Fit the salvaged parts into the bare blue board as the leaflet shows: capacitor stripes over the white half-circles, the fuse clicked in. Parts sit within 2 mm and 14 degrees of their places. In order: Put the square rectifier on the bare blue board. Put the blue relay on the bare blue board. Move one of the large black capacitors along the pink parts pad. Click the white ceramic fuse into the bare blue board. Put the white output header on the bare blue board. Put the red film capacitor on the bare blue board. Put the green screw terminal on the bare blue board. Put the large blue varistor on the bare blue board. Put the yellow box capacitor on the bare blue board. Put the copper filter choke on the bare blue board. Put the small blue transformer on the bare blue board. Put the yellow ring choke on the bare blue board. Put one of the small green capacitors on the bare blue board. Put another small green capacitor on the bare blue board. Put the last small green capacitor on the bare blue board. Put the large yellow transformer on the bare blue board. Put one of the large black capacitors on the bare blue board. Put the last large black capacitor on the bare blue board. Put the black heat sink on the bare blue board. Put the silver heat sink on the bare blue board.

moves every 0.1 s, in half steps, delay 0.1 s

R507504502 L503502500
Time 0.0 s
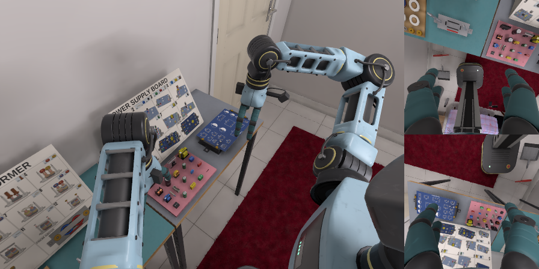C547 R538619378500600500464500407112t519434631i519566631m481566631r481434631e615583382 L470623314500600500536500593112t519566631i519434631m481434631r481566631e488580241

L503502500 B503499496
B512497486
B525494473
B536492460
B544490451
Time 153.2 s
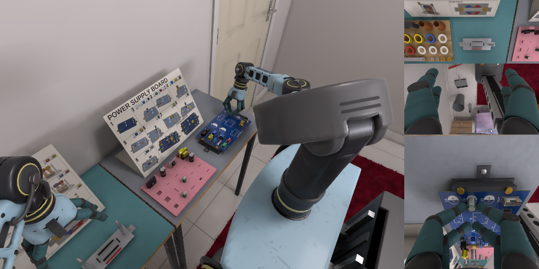C547 R541688465481595475580500440017t519484631i519517631m481509628r481491628e585621413 L433623291500600500561500579112t519566631i519434631m481434631r481566631e444594219

R499474493i500499500m500506502r500494502
R492458480500502500500t500498500i500501500m500508502r500493502
R481452457499504501500m500506502r500494502
R467460429499508501500
R455474402499510501500i500501500
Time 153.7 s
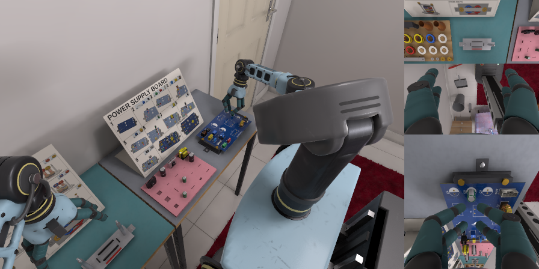C547 R539682463481595475579500439019t519482631i519517631m481516630r481484630e590619412 L433623291500600500561500579112t519566631i519434631m481434631r481566631e444594219

R448488386497512503500
R443496377494514503500m500501500
R440500375494516503500
R440502375494516503500
R440500375496516504500
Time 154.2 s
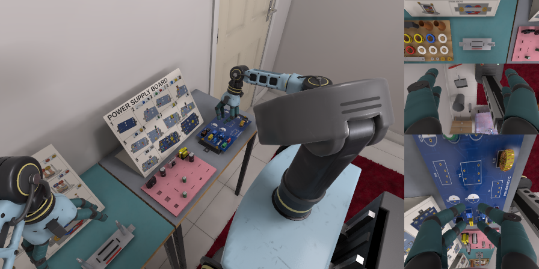C547 R528679441478594476573500432020t519482631i519518631m481518631r481482631e601616409 L433623291500600500561500579112t519566631i519434631m481434631r481566631e444594219

R440500375496518504500
R440500375496518504500
R440502375496518504500
R440502375494518506500
R440502375494518506500
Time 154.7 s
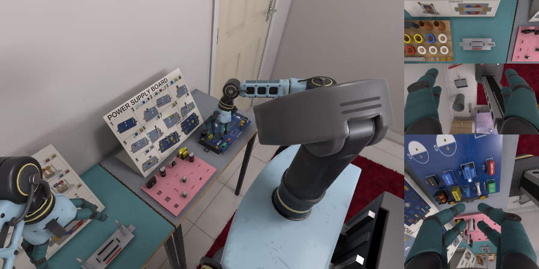C547 R515679416473594478564501423020t519482631i519518631m481518631r481482631e603616408 L433623291500600500561500579112t519566631i519434631m481434631r481566631e444594219

R441500373496520504500e466508514
R441500376496518504500e454510516
R441500376496518504500
R441500376496518504500
R441502376497516506500
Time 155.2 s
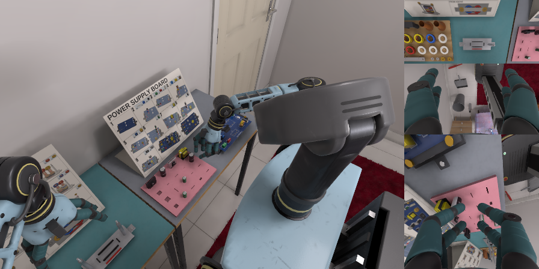C547 R502679390467592480553500415020t519482631i519518631m481518631r481482631e595618410 L433623291500600500561500579112t519566631i519434631m481434631r481566631e444593219

R443500377499516504500
R444502382499514504500
R448502389499514504500e400526503
R455506402497510503500
R463514419497508503500
